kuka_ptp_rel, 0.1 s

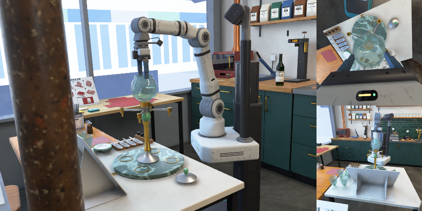R joints -32 8 79 0 93 -161, 450 244 437, 0 0 -100, -23 97 0, 92. Torso joints 399. Base. Camera 495 1560 557, -8 -98 -20, -99 9 -5

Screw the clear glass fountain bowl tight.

PTP_REL {A1 0.02, A2 0.01, A3 0.00, A4 0.01, A5 0.02, A6 -0.07}
GRIP(75.7)
